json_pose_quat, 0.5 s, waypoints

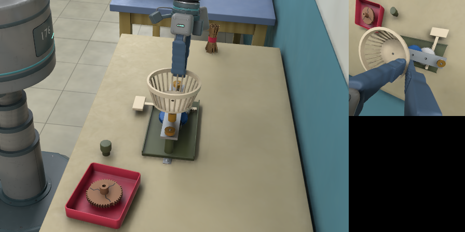R 580 -197 170, -2 -30 -95, 6 95 -30, 4. Camera 656 -1173 771, -7 80 -60, 99 12 5
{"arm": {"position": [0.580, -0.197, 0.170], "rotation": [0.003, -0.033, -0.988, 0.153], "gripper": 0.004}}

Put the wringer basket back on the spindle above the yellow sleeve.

{"arm": {"position": [0.580, -0.196, 0.165], "rotation": [0.004, -0.033, -0.988, 0.151], "gripper": 0.000}}
